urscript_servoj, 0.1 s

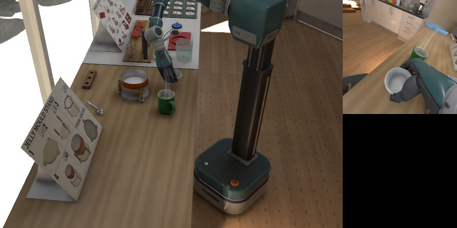R joints 94 90 -124 121 118 -41 -40, 319 -226 81, -28 22 -93, 60 80 1, 76, tips 14 1 125, 21 92 126, 4 92 125, -12 86 122, -27 87 110. Torso joints 762. Base. Camera 1513 922 1168, -56 -54 -63, -70 71 2
servoj([1.6447, 1.5742, -2.1723, 2.1177, 2.0545, -0.7107, -0.6995])
rq_move(54)
set_thumb([0.014, 0.001, 0.125])
set_index([0.021, 0.092, 0.126])
set_middle([0.004, 0.092, 0.125])
set_ring([-0.012, 0.086, 0.122])
set_little([-0.027, 0.087, 0.110])
set_torso([0.762])
set_base([0.000, 0.000, 0.0000])

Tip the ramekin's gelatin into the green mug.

servoj([1.5799, 1.5754, -2.2180, 2.0259, 2.2683, -0.7454, -0.8800])
rq_move(93)
set_thumb([0.015, 0.037, 0.122])
set_index([0.021, 0.069, 0.125])
set_middle([0.005, 0.076, 0.123])
set_ring([-0.012, 0.083, 0.122])
set_little([-0.027, 0.088, 0.109])
set_base([0.000, 0.000, -0.0001])
